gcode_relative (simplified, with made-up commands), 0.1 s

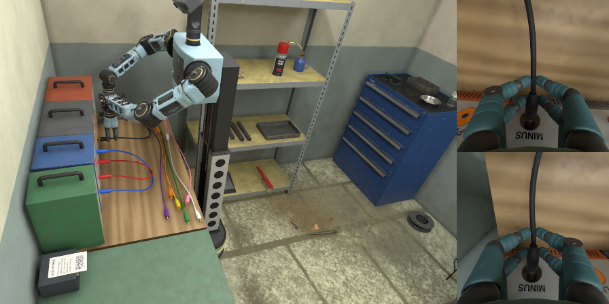R 418 -353 931, 6 0 -100, -3 100 0, 4, tips 19 -9 130, 19 11 130, -19 15 131, -19 -15 131. L 426 -103 932, 4 0 -100, -5 100 0, 4, tips 19 10 130, 19 -9 130, -19 -17 131, -19 14 131. Base. Camera 457 1322 1916, -36 -72 -60, -93 35 13

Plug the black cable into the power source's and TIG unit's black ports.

T1 G91 G1 X0.0 Y0.0 Z0.0 A0.0 B0.0 C0.0 S0.0
T2 G91 G1 X3.6 Y0.4 Z0.0 A0.0 B0.0 C0.0 S0.0
